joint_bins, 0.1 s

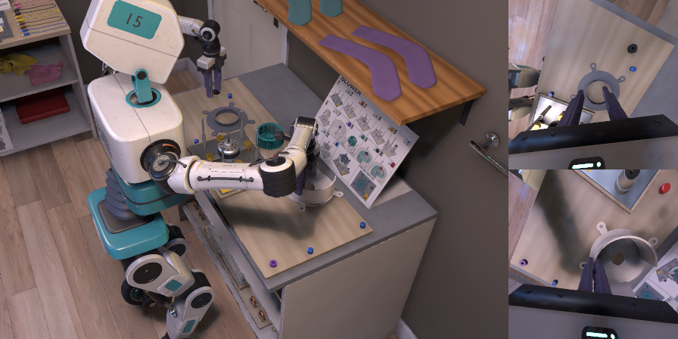R joints 115 48 -121 102 -76 75 113, 464 -255 910, 0 0 -100, 91 42 0, 4. L joints 123 63 -122 109 -77 84 -17, 426 330 946, 0 0 -100, 85 53 0, 45. Torso joints 334. Base. Camera -227 -1247 2142, 34 64 -69, 89 -46 0

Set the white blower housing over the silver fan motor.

132 124 132 127 134 134 116 0 128 128 128 128 128 128 128 90 127 128 128 128
